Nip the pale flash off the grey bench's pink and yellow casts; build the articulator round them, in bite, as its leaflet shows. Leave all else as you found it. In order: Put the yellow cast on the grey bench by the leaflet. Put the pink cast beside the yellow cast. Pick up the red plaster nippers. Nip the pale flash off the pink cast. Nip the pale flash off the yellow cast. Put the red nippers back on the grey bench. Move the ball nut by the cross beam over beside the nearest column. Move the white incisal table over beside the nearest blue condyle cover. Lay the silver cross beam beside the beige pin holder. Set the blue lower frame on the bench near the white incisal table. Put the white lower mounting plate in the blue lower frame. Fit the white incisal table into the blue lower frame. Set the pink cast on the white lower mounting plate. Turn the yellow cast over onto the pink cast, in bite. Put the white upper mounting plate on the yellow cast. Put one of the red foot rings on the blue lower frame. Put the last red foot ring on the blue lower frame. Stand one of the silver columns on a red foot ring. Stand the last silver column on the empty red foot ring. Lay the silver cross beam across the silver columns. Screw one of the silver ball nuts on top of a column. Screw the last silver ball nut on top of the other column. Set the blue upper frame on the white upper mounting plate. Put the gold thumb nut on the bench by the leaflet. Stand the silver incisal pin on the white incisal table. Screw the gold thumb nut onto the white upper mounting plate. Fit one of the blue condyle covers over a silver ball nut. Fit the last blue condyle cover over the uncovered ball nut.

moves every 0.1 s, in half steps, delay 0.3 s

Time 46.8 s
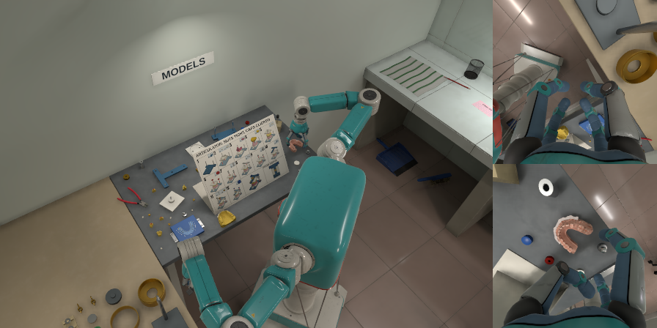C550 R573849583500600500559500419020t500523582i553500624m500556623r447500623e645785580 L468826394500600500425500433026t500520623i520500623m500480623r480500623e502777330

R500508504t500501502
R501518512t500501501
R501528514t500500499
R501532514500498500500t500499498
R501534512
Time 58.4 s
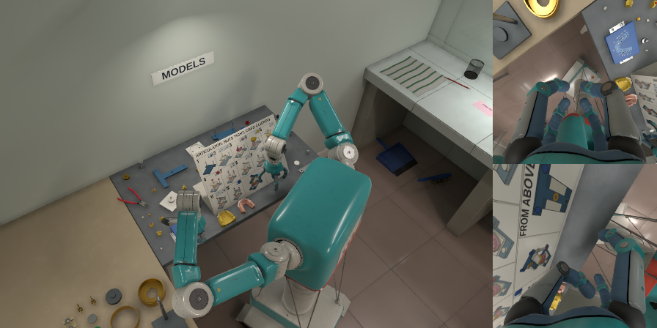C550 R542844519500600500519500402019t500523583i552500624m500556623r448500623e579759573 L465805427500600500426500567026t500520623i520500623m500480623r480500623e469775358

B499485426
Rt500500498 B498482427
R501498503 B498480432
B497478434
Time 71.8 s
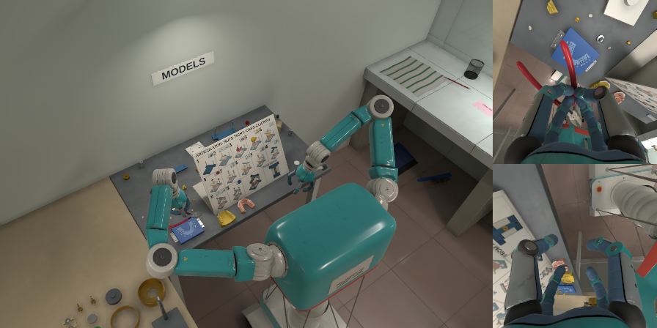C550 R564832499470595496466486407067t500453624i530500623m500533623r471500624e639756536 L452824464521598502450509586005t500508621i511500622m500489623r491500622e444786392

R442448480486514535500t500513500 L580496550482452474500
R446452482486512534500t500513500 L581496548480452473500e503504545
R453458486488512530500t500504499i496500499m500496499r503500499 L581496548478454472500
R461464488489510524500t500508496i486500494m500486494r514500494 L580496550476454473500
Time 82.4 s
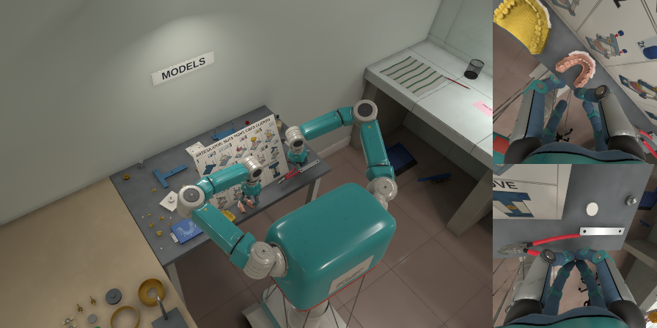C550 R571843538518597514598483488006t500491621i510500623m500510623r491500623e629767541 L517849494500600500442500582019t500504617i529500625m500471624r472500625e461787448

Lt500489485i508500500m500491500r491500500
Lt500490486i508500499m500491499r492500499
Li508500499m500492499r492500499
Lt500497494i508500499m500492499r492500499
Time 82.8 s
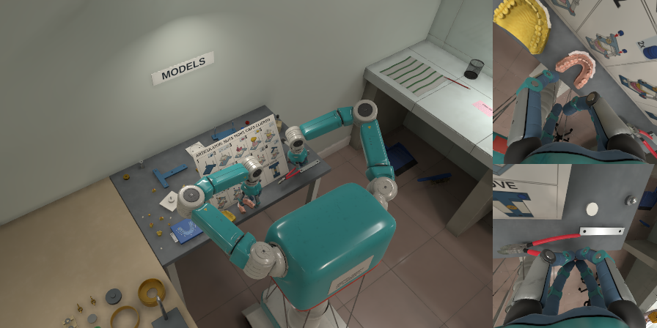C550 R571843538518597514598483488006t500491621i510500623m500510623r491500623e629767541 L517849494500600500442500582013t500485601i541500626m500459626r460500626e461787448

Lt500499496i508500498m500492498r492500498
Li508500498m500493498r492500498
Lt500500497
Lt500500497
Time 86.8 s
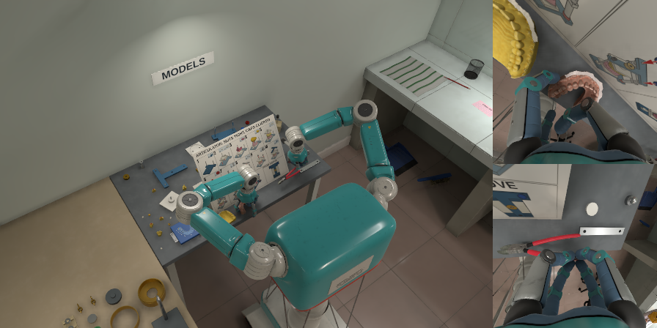C550 R571843538518597514598483488006t500491621i510500623m500510623r491500623e629767541 L513863495500600500444500583019t500477583i538500624m500444623r462500624e460796447

R502510501 L504468502502502501500
R502512501 L516462509502508501500
R501512498 L528466515500516500500
R501508498 L534476521500526500500
R501504498 L534488521500532500500
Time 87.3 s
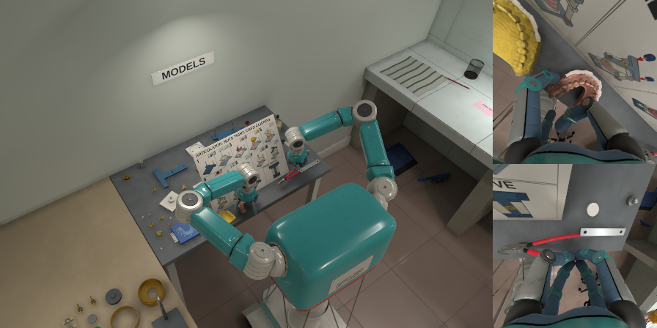C550 R571845538518597514598483488006t500491621i510500623m500510623r491500623e629768541 L513860495500600500445500583019t500477585i538500624m500444623r462500624e460794447

L536494522500534500500
L536496522500534500500
L536500522500534500500
L536502522500534500500
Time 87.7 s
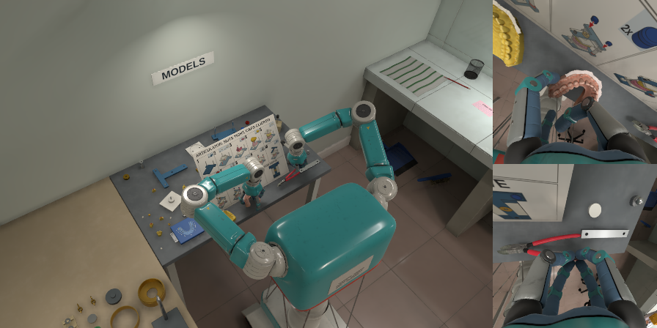C550 R571847538518597513598483488006t500491621i510500623m500510623r491500623e628769542 L520856499500600500460500592019t500477585i538500624m500444623r462500624e465792452

L536504522500534500500
L536504522500534500500
L533506522500528500500
L532506522501520498500
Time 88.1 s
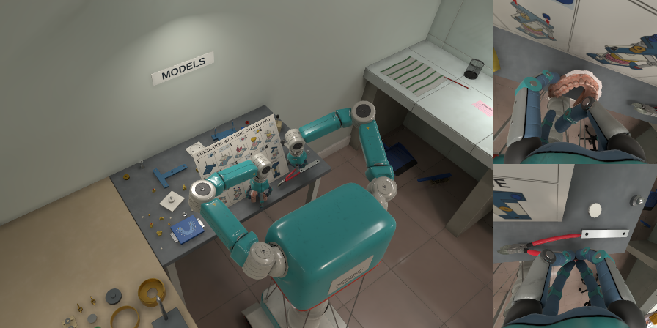C550 R571847538518597514598483488006t500491621i510500623m500510623r491500623e628769542 L527856504500600500485500599019t500477585i538500624m500444623r462500624e471793459

L528506520503512499500
L525506518502504501500
L518504512
L512500507
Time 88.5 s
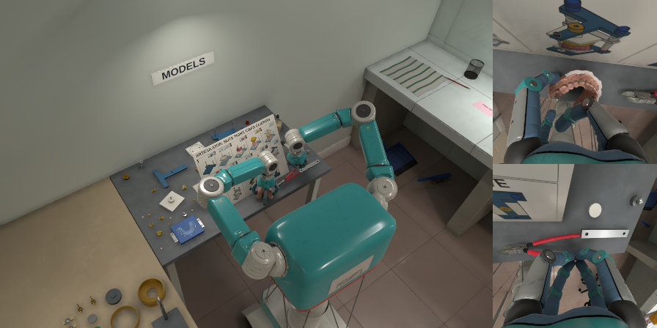C550 R571847538518597514598483488006t500491621i510500623m500510623r491500623e628769542 L535858509500600499506501600019t500477585i538500624m500444623r462500624e478795464

hold
hold
hold
hold
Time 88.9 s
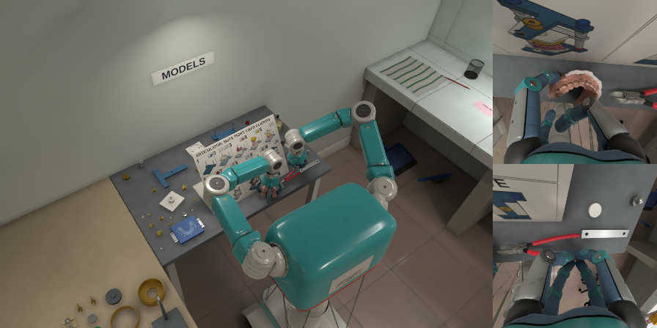C550 R571847538518597514598483488006t500491621i510500623m500510623r491500623e628769542 L539859512499600500508500600019t500477585i538500624m500444623r462500624e483796467

hold
L506496501504502502500
L511494501507502504500
L513494500508502502500
L512494502508502502500
L510496503505502503500
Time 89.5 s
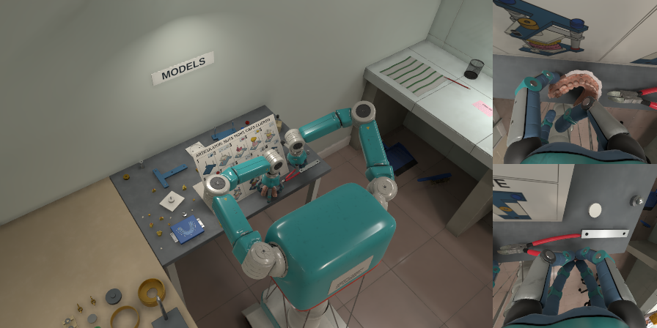C550 R571847538518597514598483488006t500491621i510500623m500510623r491500623e628769542 L539859513499600502509498600019t500477585i538500624m500444623r462500624e483796467

L508496502
L505496503
L504498502
hold
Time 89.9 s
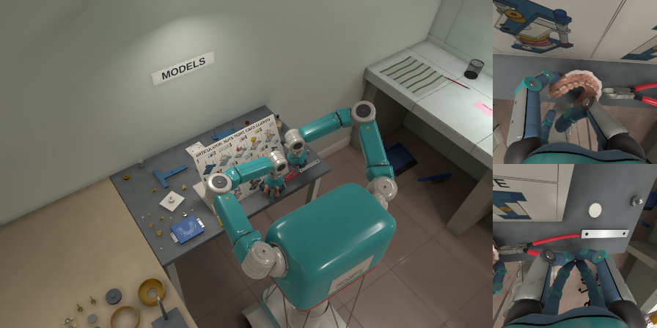C550 R571847538518597514598483488006t500491621i510500623m500510623r491500623e628769542 L542859514497600506510494599019t500477585i538500624m500444623r462500624e485795468

hold
L501496498
hold
hold
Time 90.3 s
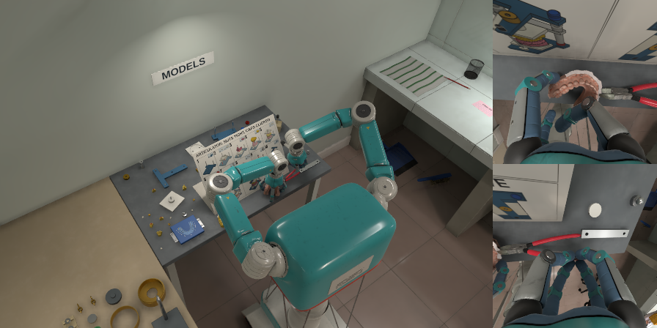C550 R571847538518597514598483488006t500491621i510500623m500510623r491500623e628769542 L542859514497600506510494599019t500477585i538500624m500444623r462500624e486795468

R504502502497498505500
R504508505492498511500e525504504
R506512506489498512500 L503496499
R506512506491498513500 L501494498
R504512505490498515500
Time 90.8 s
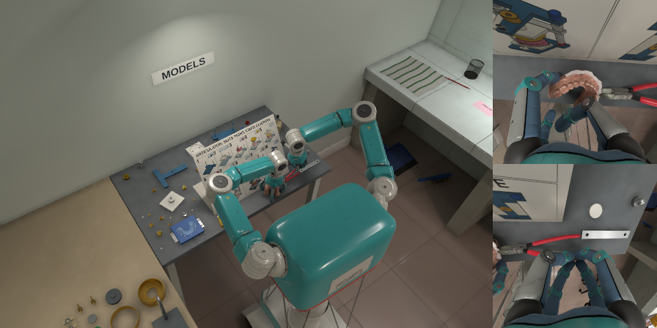C550 R571848539516598512598486489006t500491621i510500623m500510623r491500623e629770542 L542859514497600506510494599019t500477585i538500624m500444623r462500624e486795468

R505512503491498513500
R504510502493498508500 L503496499
R500508500
R501508498
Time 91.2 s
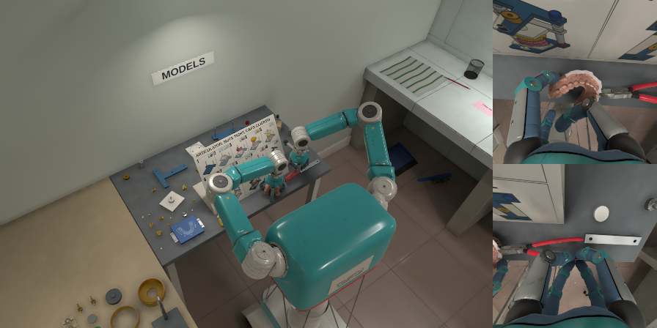C550 R572851540506600504599495491006t500491621i510500623m500510623r491500623e636772544 L542859514497600506510494599019t500477585i538500624m500444623r462500624e485795468

R501512498 L500496500
R501514498
R501514498
hold
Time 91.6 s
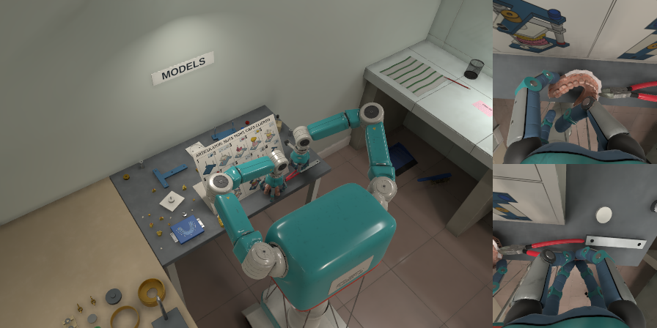C550 R572852540503600502600497492006t500491621i510500623m500510623r491500622e638774544 L542858514497600506510494599019t500477585i538500624m500444623r462500624e486795468

hold
hold
hold
hold
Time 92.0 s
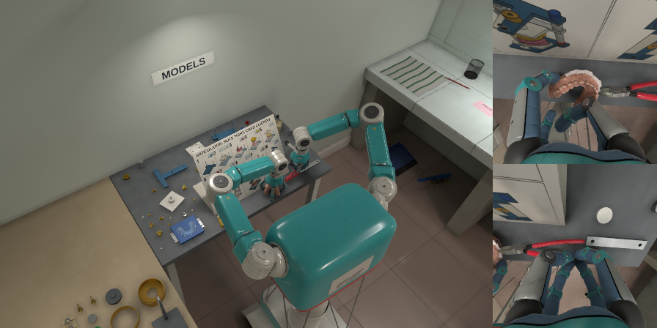C550 R572852540503600503600497492005t500491621i510500623m500510623r492500622e638774544 L542858514497600506510494599019t500477585i538500624m500444623r462500624e486795468

L499498502
hold
hold
hold
R503508499
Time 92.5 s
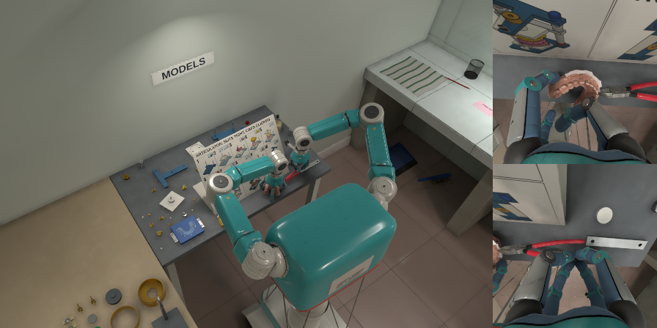C550 R572852540503600503600497492005t500491621i510500623m500510623r492500622e638774544 L542858514497600506510494599019t500477585i538500624m500444623r462500624e486795468

R501502498
R501498498
R501494498
R500488496504502493500 L503496499
R498484495508502489500 L501496498
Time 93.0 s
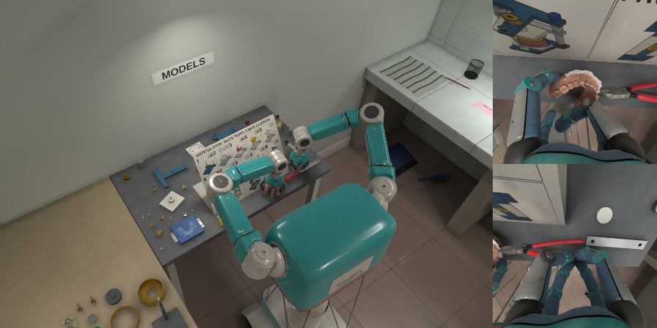C550 R572852540503600502600497492005t500491621i510500623m500510623r492500622e638774544 L542858514497600506510494599019t500477585i538500624m500444623r462500624e486795468

R498482492512502486500 L497498494
R498484492512502486500 L491498491500502500500
R495484493511502488500 L491498491500510500500
R497486494508502489500 L495496493500518500500
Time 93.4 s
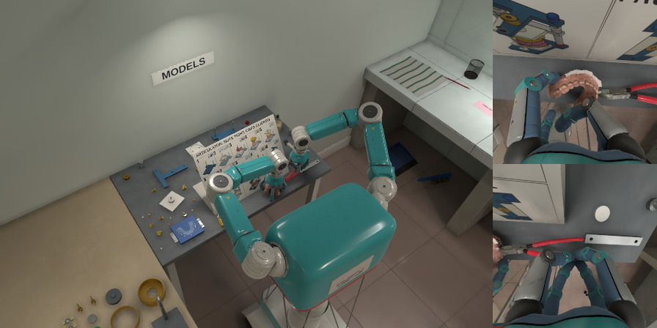C550 R572850540508600505599493491005t500491621i510500623m500509623r492500622e636773544 L542858515497600506510494599019t500477585i538500624m500444623r462500624e486795468

L496496495500528500500
L497498496498536499500
R501496498 L499498497498538499500
L499498497500536500500
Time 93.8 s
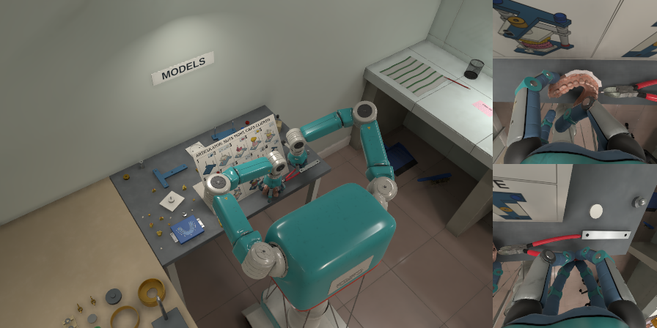C550 R571847539517598513598484488005t500491621i510500623m500509623r492500622e629770542 L540858513497600507517494598019t500477585i538500624m500444623r462500624e483795467

L497498496500536500500
L496498498500538500500
L498498499500538500500
L498498499501536498500
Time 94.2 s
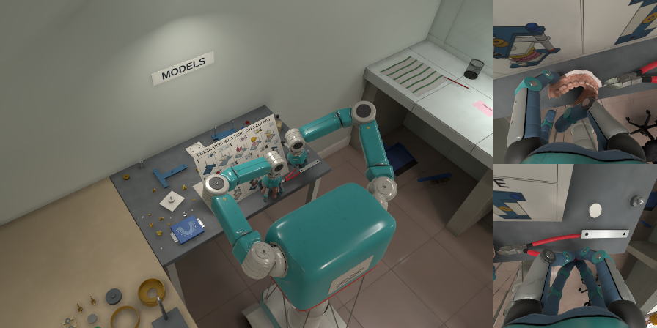C550 R571847539518597513598484488005t500491621i510500623m500509623r492500622e629770542 L540859513500600506543494590019t500477585i538500624m500444623r462500624e482796466

L498498499501532498500
L500498500500526500500
L501498498500520500500
L501498498500516500500
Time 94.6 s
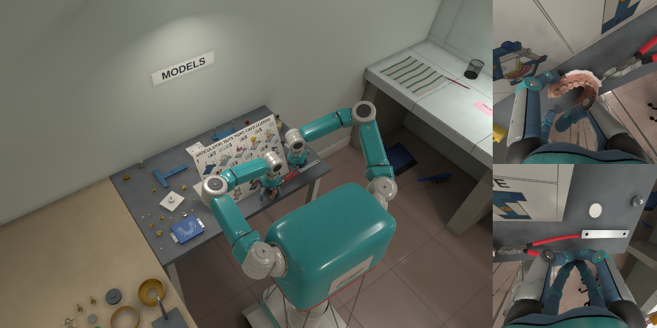C550 R571847539518598513598484488005t500491621i510500623m500509623r492500622e629770542 L539859513502600506567494574019t500477585i538500624m500444623r462500624e481796465

L501496498500510500500
hold
L503498499500502500500
hold
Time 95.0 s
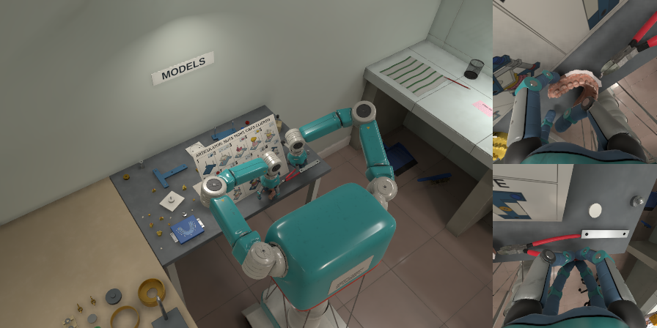C550 R571847538518598513598484488005t500491621i510500623m500509623r492500622e629770542 L539859513503600506579494562019t500477585i538500624m500444623r462500624e480797465

hold
L501496498
hold
hold
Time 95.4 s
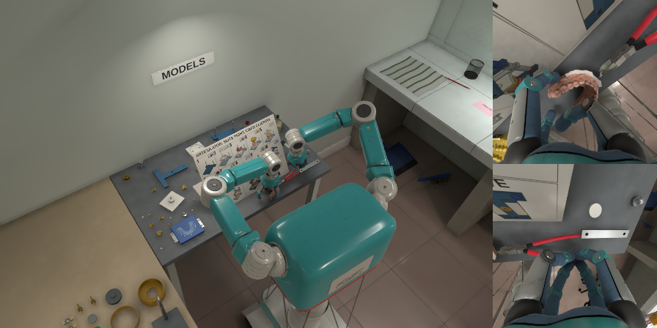C550 R571847539518598513598484488005t500491621i510500623m500509623r492500622e629770542 L539859513503600506579494560019t500477585i538500624m500444623r462500624e480797465

hold
hold
hold
L502496496
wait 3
L504496502501498498500
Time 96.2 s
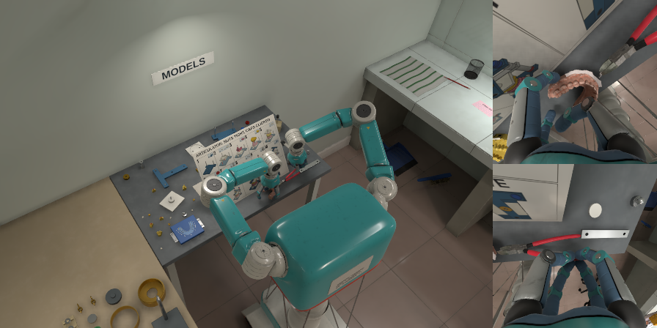C550 R571847539518598513598484488005t500491621i510500623m500509623r492500622e629770542 L539859513503600506579494561019t500477585i538500624m500444623r462500624e480797465

L509494505500498496500
L512496504
L508496502498500499500
L505496503
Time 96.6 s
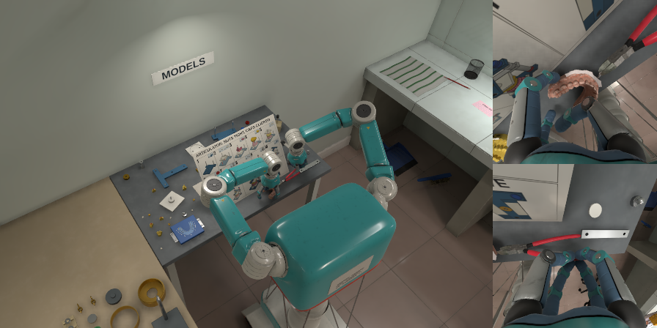C550 R571847538518598513598484488005t500491621i510500623m500509623r492500622e629770542 L540859513504600506579493561019t500477585i538500624m500444623r462500624e480797465

L504496502
hold
hold
hold
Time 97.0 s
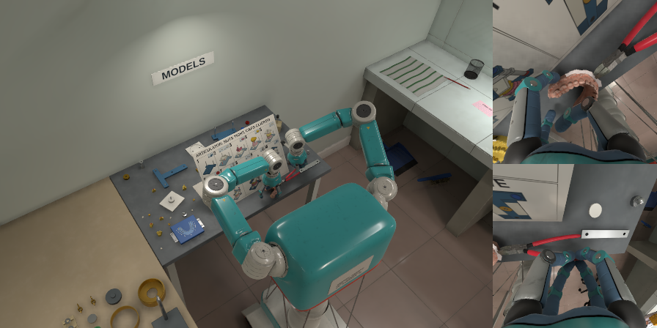C550 R571847539518598513598484488005t500491621i510500623m500509623r492500622e629770542 L541859514505600505579493561019t500477585i538500624m500444623r462500624e482797466

hold
hold
R502502501497500505500
R505508503493498510500
R507512504491498513500e530510507 L503496499
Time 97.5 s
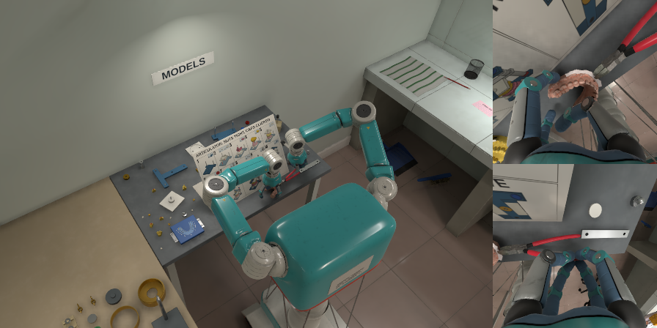C550 R571847539518598513598484488005t500491621i510500623m500509623r492500622e629770542 L541859514505600505579493561019t500477585i538500624m500444623r462500624e482797466

R507512504488498514500e533510506
R507514504488498514500 L501496498
R504514505488498514500
R504512502 L501494498
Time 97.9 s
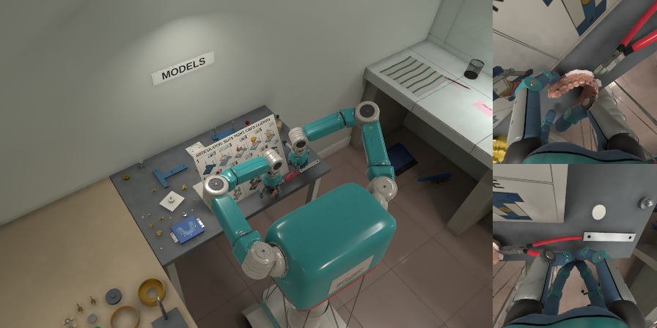C550 R571849539510599508599490490005t500491621i510500623m500509623r492500622e633771543 L541858514505600505579493561019t500477585i538500624m500444623r462500624e482797466

R503508499
R501508498500500500500
R501512498
R501516498
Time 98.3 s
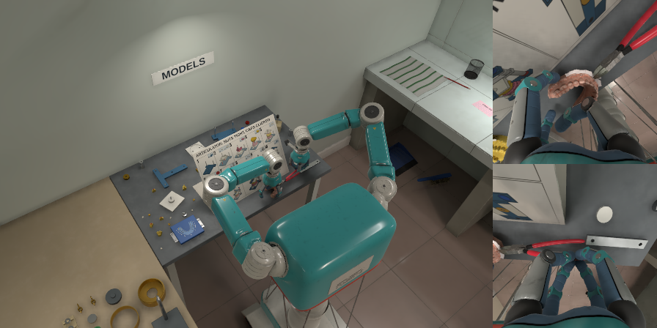C550 R572852540503600501600497491005t500491621i510500623m500509623r492500622e639774544 L542858514505600505579493561019t500477585i538500624m500444623r462500624e482797466

R501516498
hold
hold
hold
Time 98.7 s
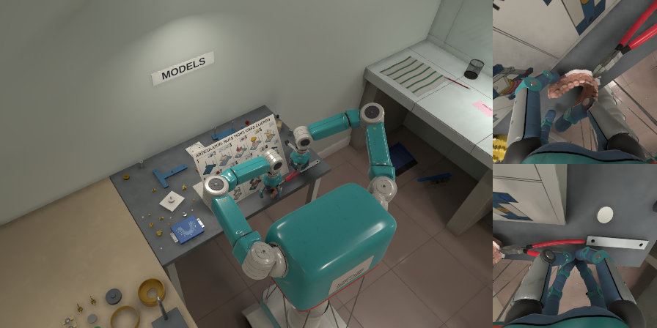C550 R572852540502600501600498491004t500491621i510500622m500509622r492500622e639774545 L542858514505600505579493561019t500477585i538500624m500444623r462500624e482797466

hold
L499498502
hold
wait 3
R503510499
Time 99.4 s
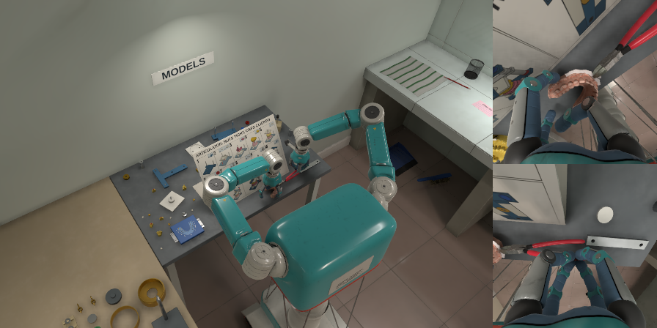C550 R572852540502600501600498491004t500491621i510500622m500509622r492500622e639775545 L541858514505600505579493561019t500477585i538500624m500444623r462500624e482797466

R503504499
R501500498
R501496498501500498500 L502496501
R500490496506502494500
R498484495509502487500 L501496498
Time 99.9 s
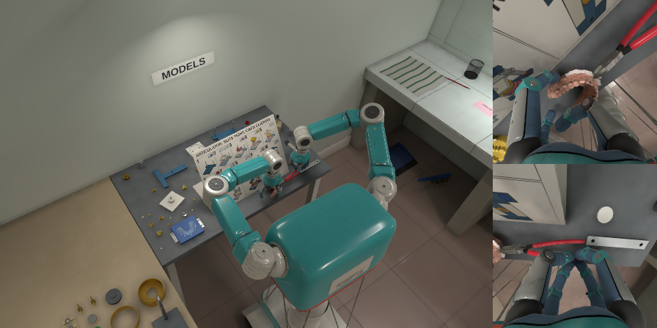C550 R572852540502600501600498491004t500491621i510500622m500509623r492500622e639775545 L541858514505600505579493561019t500477585i538500624m500444623r462500624e482797466

R495482493512502486500 L496498495
R495482493512502486500 L491498491
R498484492512502486500 L491498491500508500500
R497486494511502488500 L492498493500520500500
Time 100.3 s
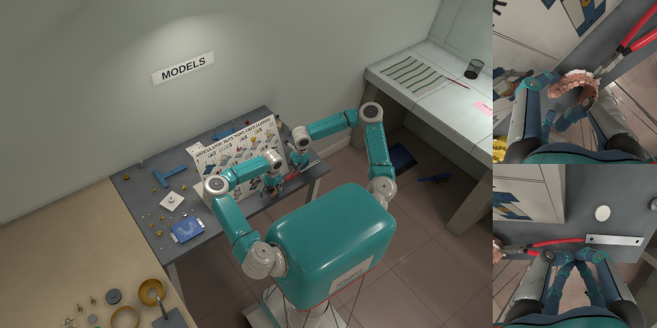C550 R572851540507600504599493490005t500491621i510500622m500509623r492500622e636773544 L541858514505600505579493561019t500477585i538500624m500444623r462500624e482797466

R497490496 L496498495500530500500
L497498496500534500500
R501496498500500500500 L499498497500536500500
L498498499498536499500
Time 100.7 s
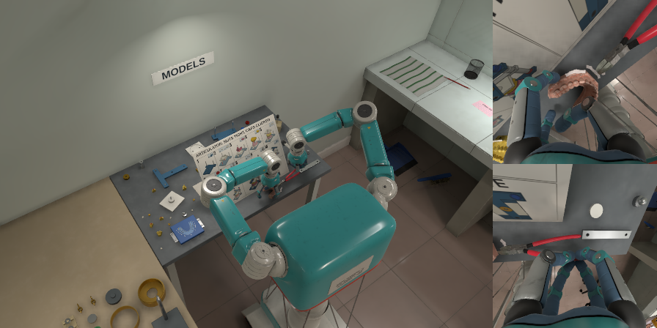C550 R571847539517598513598485488004t500491621i510500623m500509623r492500622e629770542 L539858513506600505583493556019t500477585i538500624m500444623r462500624e480797465

L498498499498536499500
L500498500500538500500
L500498500500538500500
L499498502500536500500
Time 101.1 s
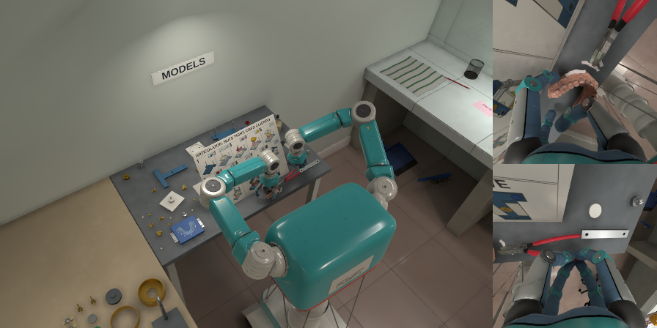C550 R571847538518597514598484488005t500491621i510500622m500509623r492500622e628770542 L539859513507600503594493532019t500477585i538500624m500444623r462500624e480798465

L501498503501532498500
L502498501501526498500
L503498499500520500500
L501498498500514500500
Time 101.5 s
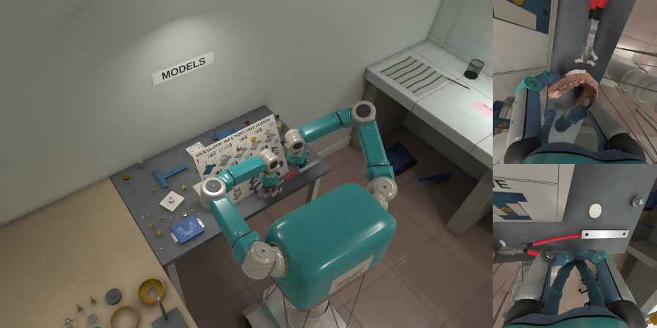C550 R571847539518597514598484488005t500491621i510500622m500509623r492500622e628770542 L538859513507600501600493504019t500477585i538500624m500444623r462500624e480799465

L501498498500508500500
L500498500500504500500
hold
hold
